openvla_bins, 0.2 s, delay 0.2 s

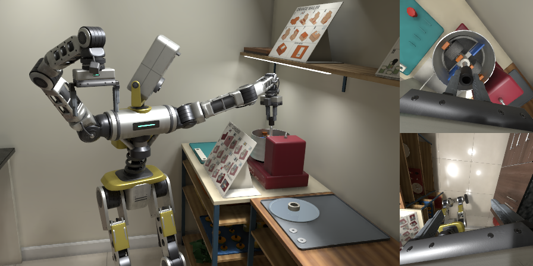R -309 -69 1067, -2 96 27, -86 13 -50, 110. L 385 -80 1925, 7 97 25, 69 13 -71, 29. Base. Camera 749, 2 -96 -27

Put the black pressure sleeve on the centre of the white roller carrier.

128 128 128 128 128 128 255 129 128 128 130 126 134 44 128 128 128
